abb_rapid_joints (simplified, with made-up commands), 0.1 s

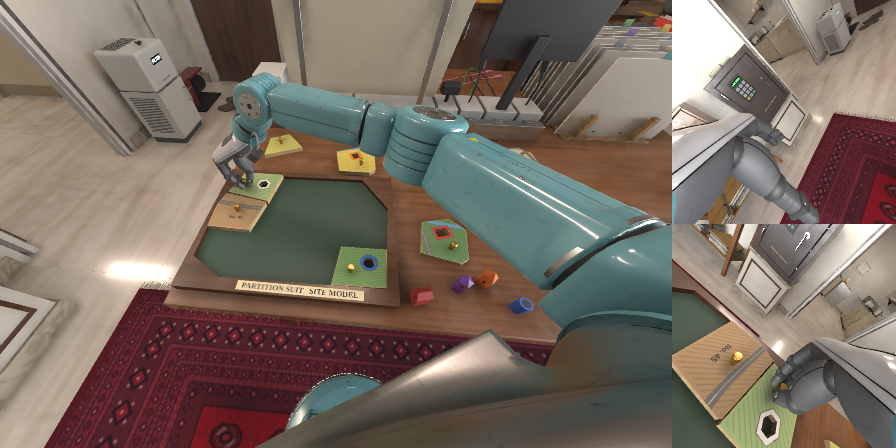R joints 95 6 -78 55 81 -59 -14, 665 30 45, 0 -6 -100, 50 86 -5, 3, tips 15 37 124, 24 53 125, 6 57 125. L joints 119 145 -35 119 105 -113 13, 95 539 309, 0 0 -100, -78 -63 0, 96, tips 15 12 123, 21 -106 124, 4 -106 125. Torso joints 154. Base. Head -22 54. Camera 207 -27 434, 54 -22 -81, -37 -93 0
T_ROB_R: MoveAbsJ [95.4,6.0,-77.8,55.5,81.0,-59.2,-13.9], v10, fine, tool0;
T_ROB_R: g_MoveTo 3.2;
T_ROB_R: Set_thumb [15.1,36.9,124.0];
T_ROB_R: Set_index [24.0,53.4,124.8];
T_ROB_R: Set_middle [6.2,56.8,124.8];
T_ROB_L: MoveAbsJ [119.2,145.2,-34.9,118.8,104.5,-113.2,13.0], v10, fine, tool0;
T_ROB_L: g_MoveTo 96.0;
T_ROB_L: Set_thumb [15.2,12.0,123.1];
T_ROB_L: Set_index [21.2,-105.7,124.2];
T_ROB_L: Set_middle [4.1,-106.2,125.3];
Set_torso [154.1];
Set_base [0.0,0.0,0.0];
Set_head [-21.9,54.5];

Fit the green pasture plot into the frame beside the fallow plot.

T_ROB_R: MoveAbsJ [95.2,5.3,-77.7,54.2,81.0,-58.9,-14.5], v60, fine, tool0;
T_ROB_R: g_MoveTo 0.0;
T_ROB_R: Set_thumb [14.4,48.8,120.0];
T_ROB_R: Set_index [23.2,51.1,123.9];
T_ROB_R: Set_middle [5.8,49.0,121.0];
